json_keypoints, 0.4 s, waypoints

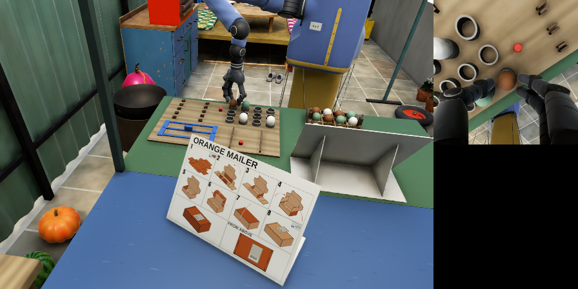R 646 -333 883, 0 1 -100, -43 -90 0, 44, tips 0 -34 177, 15 33 178, -15 32 178. Base. Camera 1977 146 1604, -75 -32 -59, -42 91 3
{"arm": {"points": [645.8, -334.2, 1003.3, 659.4, -304.9, 883.5, 631.8, -362.1, 883.2], "thumb": [0.0, -33.6, 176.6], "index": [15.2, 32.8, 178.4], "middle": [-15.2, 31.9, 178.3]}, "base": [0.0, 0.0, 0.000]}

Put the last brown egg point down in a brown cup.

{"arm": {"points": [645.4, -333.8, 1000.8, 659.5, -304.2, 881.0, 631.7, -361.6, 880.5], "thumb": [0.0, -33.7, 176.5], "index": [15.2, 33.8, 178.3], "middle": [-15.2, 32.3, 178.4]}}
